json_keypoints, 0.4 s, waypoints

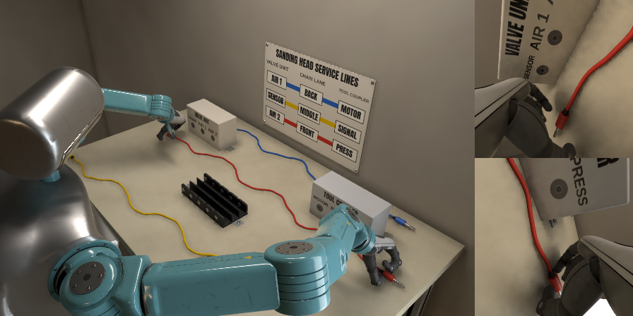R 698 -411 0, 2 -52 -85, 100 4 0, 14, tips 17 26 106, 18 67 108, 6 44 74. L 630 470 18, -13 50 -85, -97 -26 0, 38, tips 16 -8 120, 16 -77 109, 6 -44 74. Base. Camera 26 -692 774, 51 65 -56, 78 -62 0
{"right": {"points": [696.0, -349.0, 102.8, 681.4, -412.1, 0.4, 715.5, -410.7, 0.3], "thumb": [17.4, 26.4, 106.2], "index": [17.6, 67.3, 107.8], "middle": [6.1, 43.6, 74.0]}, "left": {"points": [645.5, 409.6, 120.2, 601.9, 462.8, 17.7, 657.5, 477.6, 17.9], "thumb": [15.8, -7.9, 119.7], "index": [16.2, -77.3, 109.5], "middle": [5.9, -43.7, 74.2]}, "base": [0.0, 0.0, 0.000]}

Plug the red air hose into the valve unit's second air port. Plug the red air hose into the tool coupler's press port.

{"right": {"points": [696.0, -349.0, 102.8, 681.4, -412.0, 0.3, 715.5, -410.6, 0.2], "thumb": [16.7, 25.0, 106.0], "index": [17.0, 67.6, 107.8], "middle": [6.0, 42.9, 74.2]}, "left": {"points": [653.3, 411.0, 102.6, 617.4, 465.6, 0.2, 653.3, 476.5, 0.3], "thumb": [16.9, -25.0, 106.3], "index": [16.6, -68.0, 108.0], "middle": [5.9, -43.7, 74.1]}, "base": [-0.1, 0.5, 0.000]}
